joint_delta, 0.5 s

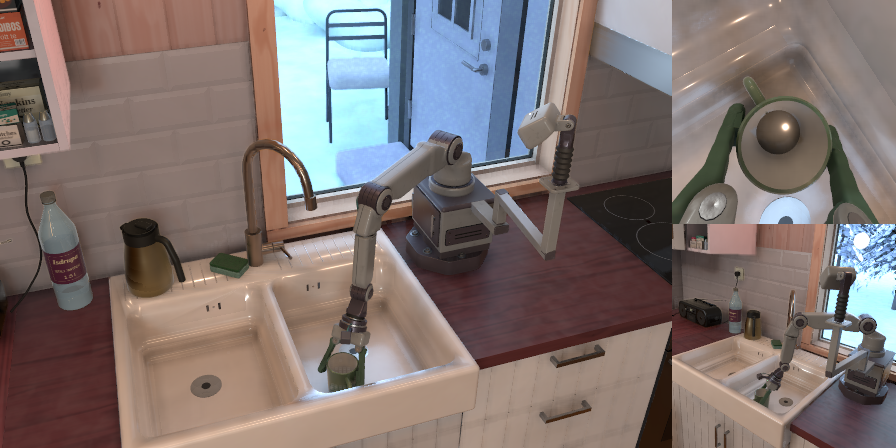R joints -33 88 86 -12 -24 3, 416 287 57, 37 33 -87, 67 -74 0, 91. Camera 798 1517 1303, -25 -81 -53, -95 30 -2

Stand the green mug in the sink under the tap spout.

R506479529502492497477
